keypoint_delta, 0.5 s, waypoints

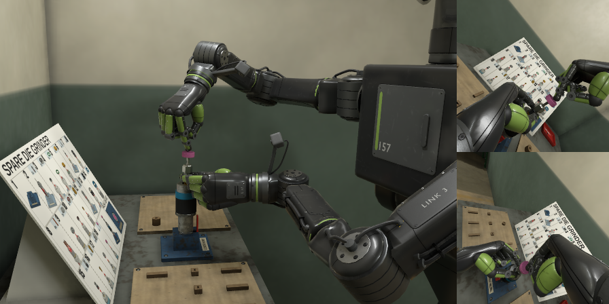R -90 182 903, -1 100 -2, -59 -2 -81, 0, tips 21 43 81, 19 38 120, 6 44 74, -10 40 66, -23 38 60. L -79 244 905, -75 3 66, 66 0 75, 0, tips 14 -40 122, 16 -62 125, 7 -46 62, -10 -43 56, -22 -42 51. Base. Camera 415, 0 20 98, 100 -2 0

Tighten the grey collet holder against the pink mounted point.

R501520502503501504503502504t501500500i496521507m500500501r500500500l500500500 L498500499503500502497500495t508462476i512550464m500500500r500501500l500500500 B500500500
